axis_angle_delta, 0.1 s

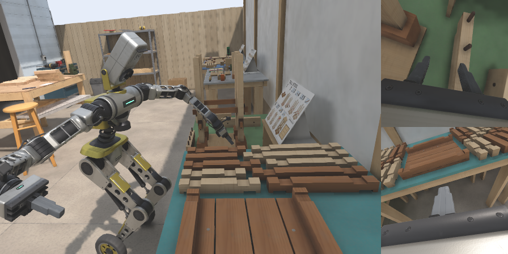R 386 -740 482, 92 12 -37, 13 -99 2, 0. L 545 456 159, 53 22 -82, 39 -92 0, 59. Base. Camera 888 -1077 855, -36 87 -35, 93 35 -8

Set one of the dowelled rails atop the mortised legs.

left position: 0.1 -0.5 0.0; rotation: 0.59 -0.39 0.71 0.4
base: 0.0 0.0 0.0
